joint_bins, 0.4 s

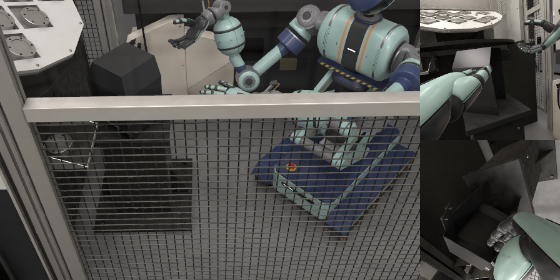R joints 44 17 42 124 23 -106 156, 518 -533 829, 94 -15 31, 30 -5 -95, 62, tips 15 8 125, 21 85 126, 4 85 126, -13 86 122. L joints 92 9 -97 80 114 -16 9, 539 -235 670, -19 -62 -76, -59 70 -41, 30, tips 55 -104 75, 27 -144 97, 4 -153 102, -18 -145 97. Torso joints 13. Camera 1556 682 1793, -51 -51 -70, -70 72 -1

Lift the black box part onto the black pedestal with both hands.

done
